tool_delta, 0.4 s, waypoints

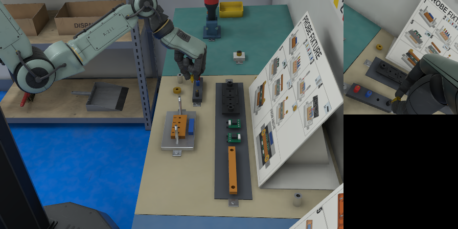R 12 681 1046, 1 100 0, 97 -1 -26, 0, tips 19 42 148, 22 67 150, 8 52 81, -14 50 71. Camera 771, -5 62 78, 100 8 0

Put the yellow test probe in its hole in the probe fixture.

R415498467501500500501t501511497i502489496m500500496r500501497
